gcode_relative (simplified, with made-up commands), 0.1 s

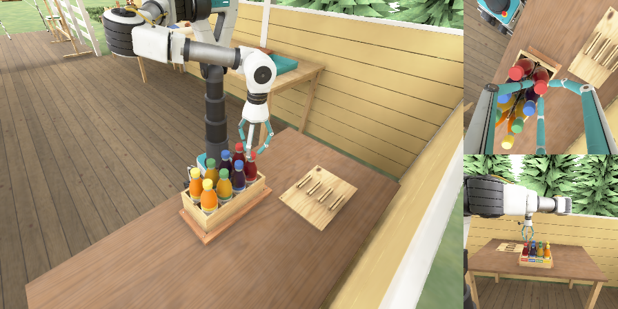R 568 -192 225, 0 0 -100, 99 13 0, 41, tips 0 -27 200, 23 13 200, -23 13 200. Base. Camera 1005 -591 721, -62 44 -66, 57 82 2

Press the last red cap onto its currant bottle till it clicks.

G91 G1 X-0.3 Y0.0 Z-1.6 A0.0 B0.0 C0.0 S40.9
